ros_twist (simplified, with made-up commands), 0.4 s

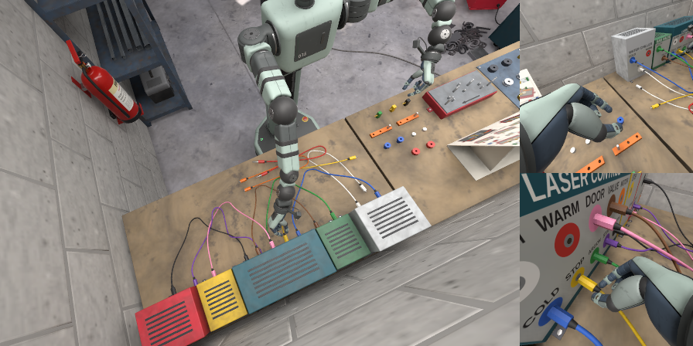R 675 -394 66, 59 17 -79, 0 -98 -21, 4, tips 13 27 104, 14 51 106, 6 37 62, -8 34 56. L 415 292 251, -5 -59 -81, -100 9 -1, 12, tips 12 -22 104, 13 -57 105, 6 -36 62, -8 -34 55. Base. Camera 775 -458 1092, -35 8 -93, 42 90 -8

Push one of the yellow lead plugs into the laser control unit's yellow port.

right_twist: {linear: {x: 0.006, y: -0.001, z: -0.001}, angular: {x: 0.00, y: 0.00, z: 0.00}}
right_gripper: {position: 0.000}
right_thumb: {thumb_x: 0.000, thumb_y: 0.004, thumb_z: 0.000}
right_index: {index_x: 0.000, index_y: -0.012, index_z: 0.000}
right_middle: {middle_x: 0.000, middle_y: 0.000, middle_z: 0.000}
right_ring: {ring_x: 0.000, ring_y: 0.000, ring_z: 0.000}
left_twist: {linear: {x: 0.000, y: 0.000, z: 0.000}, angular: {x: 0.00, y: 0.00, z: 0.00}}
left_gripper: {position: 0.012}
left_thumb: {thumb_x: 0.000, thumb_y: 0.000, thumb_z: 0.000}
left_index: {index_x: 0.000, index_y: 0.000, index_z: 0.000}
left_middle: {middle_x: 0.000, middle_y: 0.000, middle_z: 0.000}
left_ring: {ring_x: 0.000, ring_y: 0.000, ring_z: 0.000}
cmd_vel: {linear: {x: 0.000, y: 0.000}, angular: {z: 0.000}}
